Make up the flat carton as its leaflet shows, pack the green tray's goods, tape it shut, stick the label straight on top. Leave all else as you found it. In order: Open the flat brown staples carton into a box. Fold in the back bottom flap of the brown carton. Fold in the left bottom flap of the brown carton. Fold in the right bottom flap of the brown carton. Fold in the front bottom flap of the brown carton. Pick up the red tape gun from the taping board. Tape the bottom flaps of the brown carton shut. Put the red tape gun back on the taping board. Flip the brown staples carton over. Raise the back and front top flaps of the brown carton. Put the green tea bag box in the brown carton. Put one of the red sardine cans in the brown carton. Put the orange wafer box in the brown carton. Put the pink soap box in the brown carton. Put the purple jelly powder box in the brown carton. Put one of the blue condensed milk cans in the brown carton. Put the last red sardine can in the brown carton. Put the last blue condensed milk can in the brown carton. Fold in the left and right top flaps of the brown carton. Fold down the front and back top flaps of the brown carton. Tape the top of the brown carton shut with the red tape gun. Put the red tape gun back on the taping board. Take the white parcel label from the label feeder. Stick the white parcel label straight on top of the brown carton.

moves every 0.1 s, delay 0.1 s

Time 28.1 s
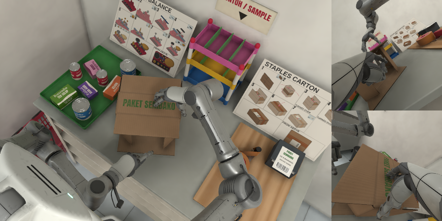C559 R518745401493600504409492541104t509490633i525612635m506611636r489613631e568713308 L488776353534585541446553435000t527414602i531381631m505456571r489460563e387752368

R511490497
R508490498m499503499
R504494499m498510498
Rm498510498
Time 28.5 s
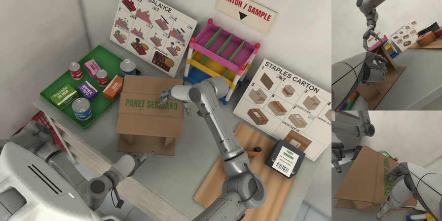C559 R523742400495600503409495540103t509490633i525612635m508606637r489613631e569710308 L488776353534585541446553435000t527414602i531381631m505456571r489460563e387752368

L499500499
hold
Rm500501500
R499496499 L500496499
R499490499e499491502 L500490499e501491501
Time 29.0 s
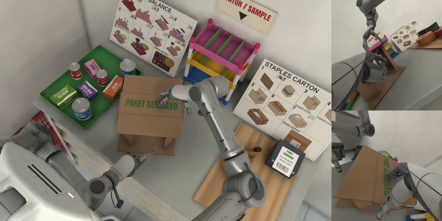C559 R523742400496600502409495540104t509490633i525612635m507612635r489613631e569709309 L488776353534585541446553435000t527414602i531381631m505456571r489460563e387752368

R499483499e499483501 L499483499e500482501
R499477498e499478501 L499478499e500477501
R499473498e499476502 L499473499e501478501
R500474499e499477502 L500474499e501478501
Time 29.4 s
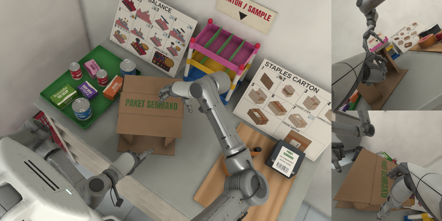C559 R522735400496600502409495540104t509490633i525612635m507612635r489613631e570703309 L488769353534585541446553435000t527414602i531381631m505456571r489460563e387747368

R500478499e498479502 L500479499e500478501
R500479499e498479502 L500479499e500478501
R499478499e499479502 L499479499e500478501
R499479499e499479502 L499480499e500479501
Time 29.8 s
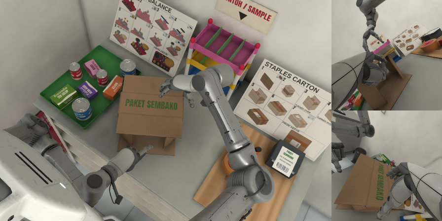C559 R523725400496600502409495540104t509490633i525612635m507612635r489613631e570694309 L488759353534585541446553435000t527414602i531381631m505456571r489460563e388737368

R499479499e499480502 L499480499e500479501
R500480499e498480502 L500480499e500479501
R500479499e498480502 L500479499e500478501
R499481499e498480501 L499481499e500478501
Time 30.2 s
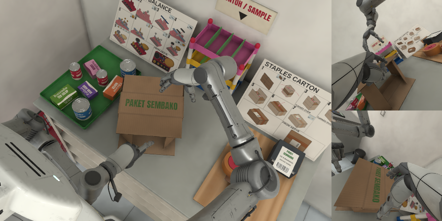C559 R523715400496600502409495540104t509490633i525612635m507612635r489613631e570683309 L488749353534585541446553435000t527414602i531381631m505456571r489460563e388726368

R499486498e498483501 L499486499e499480501
R499494498
hold
hold
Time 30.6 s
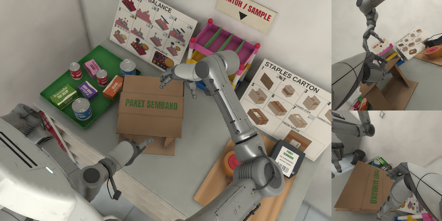C559 R523711400496600502409495540104t509490633i525612635m507612635r489613631e569678308 L488745353534584541446553435000t527414602i531381631m505456571r489460563e387721368

hold
hold
hold
Lt498507509i499501501m500501503r500500501
Lt493529525i497503502m500500524r500505513
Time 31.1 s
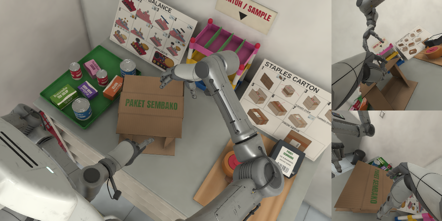C559 R523711400496600502409495540104t509490633i525612635m507612635r489613631e570679308 L488745353534585541446553435000t527414602i531381631m505456571r489460563e387722368

Lt488557533i495505503m500473555r499492546
Lt486575523i495505502m501438558r499452565
Lt489565507i497504502r498426549
Lt494541497m501464509r499437519
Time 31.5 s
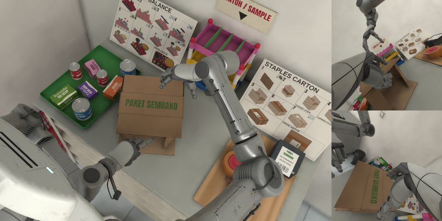C559 R523711400496600502409495540104t509490633i525612635m507612635r489613631e570679308 L488745353534585541446553435044t515469636i526386634m505431626r488451613e387722368

Lt497519496m501482500r501470500
Lr501490499
hold
R500498499 L500499499500500501500t501496500i500502500m500503500r501502500
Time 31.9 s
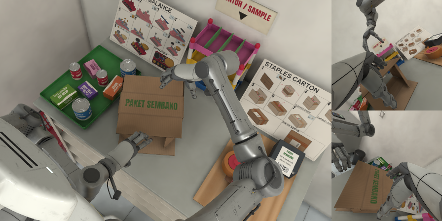C559 R523711400496600502409495540104t509490633i525612635m507612635r489613631e569679309 L488745353534585541446553435103t509509633i525388635m507389635r488388632e387722368

R503494499 L500499498502503505500t501492501i500506500m500508500r500507500
R506488499 L500499495504506510500t502490501i500508500m500511500r500509500
R511479498 L500500492506510518500t502490500i500509500m500511500r500510500
R516473497500501500500 L501500490509514525500t502489500i500509500m500511500r500510500e525489516
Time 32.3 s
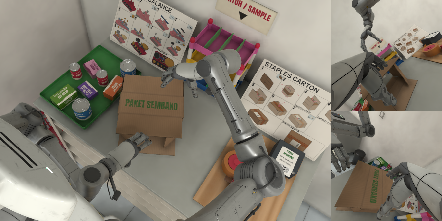C559 R524709400496600502409495540104t509490633i525612635m507612635r489613631e570677309 L488745353530586542440551439091t510502634i525394635m507396635r488394632e389721369

R521476493500504500500 L501500489510516529500t502489500i500510500m500510500r500511500e532486518
R524485488501508500500 L501500489510516530500t502489500i500511500m500510500r500510500e535486516
R528495482501514501500 L502501489510516530500t502489500i500511500m500511500r500511500e536486513
R529502478501517501500 L501501491511516530500t502489500i500511500m500511500r500510500e535486511
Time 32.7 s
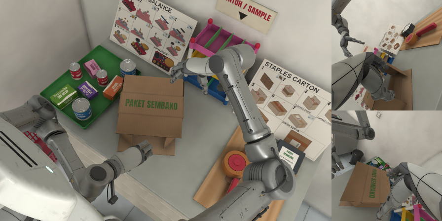C559 R532700397496600503411495546104t509490633i525612635m507612635r489613631e575673304 L487746349506585552412529462064t512489634i525407635m507410635r489407632e401716375

R529505476501519501500 L500501493511517530500t502490500i500510500m500511500r500511500e535485510
R529506476501519501500 L500501495510517530500t501492500i500510500m500505500r500511500e534484509
R528507477501519501500 L500502497510516530500t500499500i500505500m500505500r500506500e533484507
R528507477501519500500 L499502499510516529500t500499500i500504500r500503500
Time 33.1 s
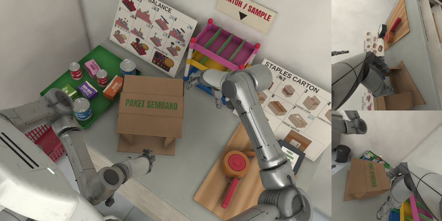C559 R545702387495600506427493568104t509490633i525612635m507612635r489613631e583677287 L487746347485572568401491488038t514476634i525421635m507423635r489421632e417710379

R528507477501519500500 L499503501510516529500t500502500i500501500m500499500
R528506477501518501500 L498503503510516530500t500492499i499505499m500501500e538470510
R528506476501518501500 L498503505510516530500t500500501i500501500m500501500e543460513
R529506477501519500500 L498503508510516529500t500501500m499500500e539462509
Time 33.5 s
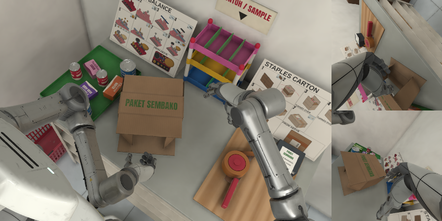C559 R557705377496600509449490585104t509490633i525612635m507612635r489613631e587680269 L486747348477550583413450506034t514475634i525425635m507424635r489424632e431702381

R529507477501519500500 L497503510509515529500t500492498i500505499m500503499e531471504
R527506477501519500500 L496502511509515529500t500499500i500499500m500501500e526476501
R527506477501519500500 L496503513510516529500
R527505477501519500500 L496503515510516529500i500497501m500499501
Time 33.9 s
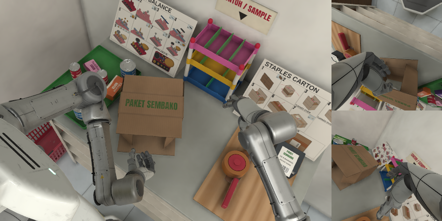C559 R570708367498599512475488596104t509490633i525612635m507612635r489613631e588682253 L486747353482525595445417512026t515469633i525429635m506426635r489424632e446689382

R528506477501518501500 L496503516510515529500
R526506479501517500500 L496502516509515528500
R520505484501514500500 L496501512507512521500
R513502489501510500500 L497501508505507514500
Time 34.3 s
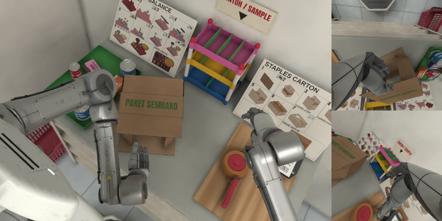C559 R582711357500599514502486599104t509490633i525612635m507612635r489613631e587684240 L486748360499504600487401504031t515473634i525425636m506425636r489424632e454682380

R505501494 L497500504502503507500
hold
hold
hold
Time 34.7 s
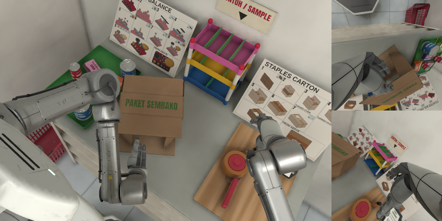C559 R586712354501599515511485598104t509490633i525612635m507612635r489613631e586685236 L486748362506500600500400500031t515473634i525426636m506425636r489424632e456680379

hold
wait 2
R497498500
hold
hold
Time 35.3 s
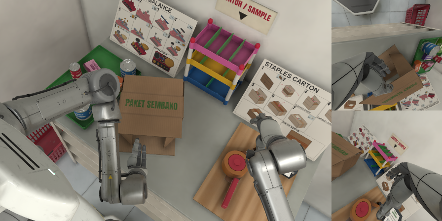C559 R586712354502599514511486598104t509490633i525612635m507612635r489613631e586685236 L486748362506500600500400500031t515473634i525426636m506425636r489424632e456680379

hold
Rt500499500i500502500m500501500
Rt499492497i500510495m500506497r500502499
Rt498482491i500519489m500514491r500509495
Rt497476486i500524483m500522485r500517489
Rt498480486i500522481m500521483r500525481
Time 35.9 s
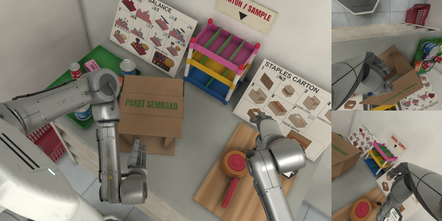C559 R586712355501599514511486598104t508481630i525620632m507619632r489616630e586685236 L486748362506500600500400500031t515473634i525426636m506425636r489424632e456680379

Rm500513489r500517485
Rt500495495i500506492m500508492
Rr500505495
hold
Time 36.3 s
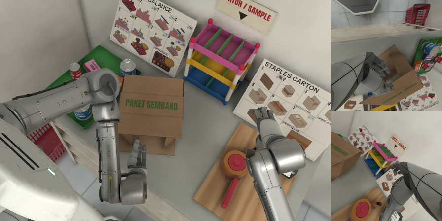C559 R586712355502599514511486598104t506462616i525642613m507640615r489639612e586685236 L486748362506500600500400500031t515473634i525426636m506425636r489424632e456680379

L498500501
L497500505
L497500512
L498499519500501500500
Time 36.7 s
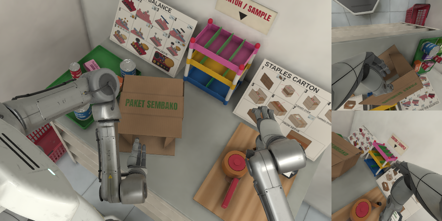C559 R586712355501599514511486598104t506461615i525642612m507642613r488643609e586685236 L485748363506500600500400500031t515473634i525426636m506425636r489424632e456679380

L498499523
L499499523
L499500519
R499499499 L499499513
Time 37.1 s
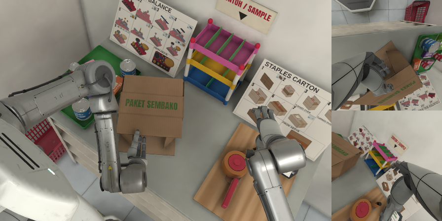C559 R586712355502599514511486598104t506461615i525642612m507642613r488643609e586685237 L486748372506500600500400500031t515473634i525426636m506425636r489424632e453675385

L498499507
hold
hold
L499499499
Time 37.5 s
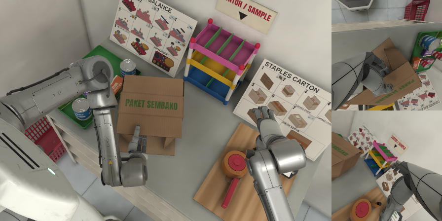C559 R586712355502599514511486598104t506461615i525642612m507642613r488643609e586685236 L486748376507500600500400500031t515473634i525426636m506425636r489424632e451673386

hold
Lt501496500i500504500m500504500r500504500
Lt501495500i500505500m500506500r500506500
Lt501495500i500505500r500506500
Lt501496500i500506500m500506500r500506500
Lt501497500i500505500m500506500r500506500
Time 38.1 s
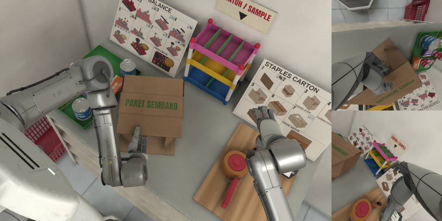C559 R586712355502599514511486598104t506461615i525642612m507642613r488643609e586685236 L486748376507500600500400500021t515468634i525431636m506431636r489430632e451673386

Lt501497500i500506500m500506500r500506500
Lt501496500i500506500m500506500r500506499
Li500506500m500506500r500506499
Lt501496500i500506499m500506499r500506500
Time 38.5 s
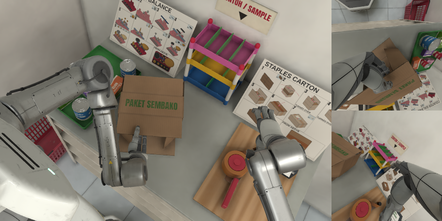C559 R586712355502599514511486598104t506461615i525642612m507642613r488643609e586685236 L486748376507500600500400500011t516465634i525437636m506438636r489437632e451673386

Lt501496500i500506499m500501499
Lt501496500r500504500
Lt501496500i500499500
Lt500494498i499503498m500502499
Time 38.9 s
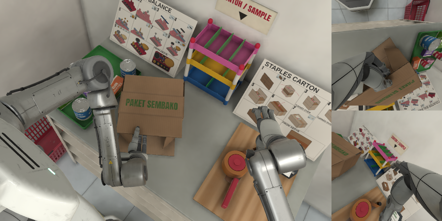C559 R586712355501599514511486598104t506461615i525642612m507642613r488643609e586685236 L486748376507500600500400500002t517460634i525443636m507441635r489443632e451673386

Lt502482493i498510496m500506498r500503498
Lt503472487i496517492m499509496r500506497
Lt503470485i496518492m499509496
L500494501498500500500t503470485i498518491
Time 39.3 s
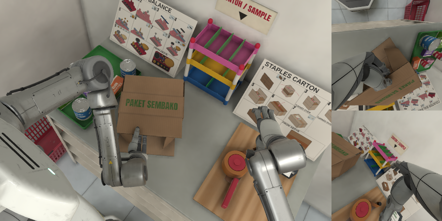C559 R586712355502599514511486598104t506461615i525642612m507642613r488643609e586685236 L486748376507500600500400500000t517458634i523444635m506443634r488443631e451673386

L503486502494500500500t503471486i499518492
L508475505489499500500t503471486
L514462508484499500500t503471486
L520454511479499500500t503471486e481451522
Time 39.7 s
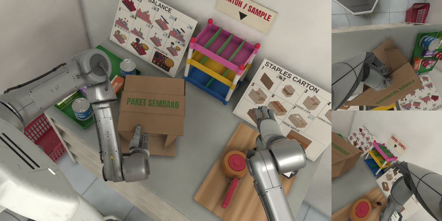C559 R586712355501599514511486598104t506461615i525642612m507642613r488643609e586685236 L489741378506512599502401512000t517458633i522444635m506443634r488444631e447663392

L525453512477497499500t502471486e480452519
L528455513476495499500t502471486
L529459514476493498500t502471486
L529463515477490497500t502471486
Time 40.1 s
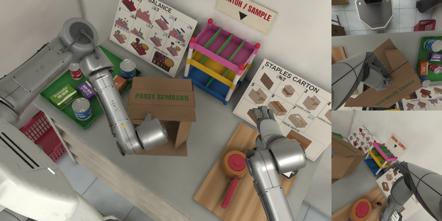C559 R586712355501599514511486598104t506461615i525642612m507642613r488643609e586685236 L500724382501545589501411545000t517458633i522444635m506444634r488444631e440645399

L527466518478487497500t502471486
L521471518480486496500t501471486
L515477517481485495500t501471486
L508484516482483494500t501471486
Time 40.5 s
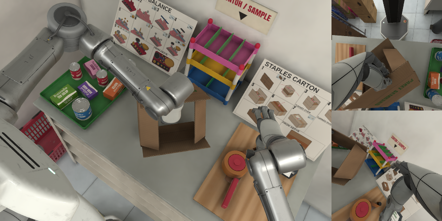C559 R586712355501599514511486598104t506461615i525642612m507642613r488643609e586685236 L510713387489569572489427568000t517458633i522444635m506444634r488445631e437640400

L503488516483481494500t501471486
L496492514485481493500t501471486
L490496511486481492500t501471486
L484500508486481490500t500471486i499519491
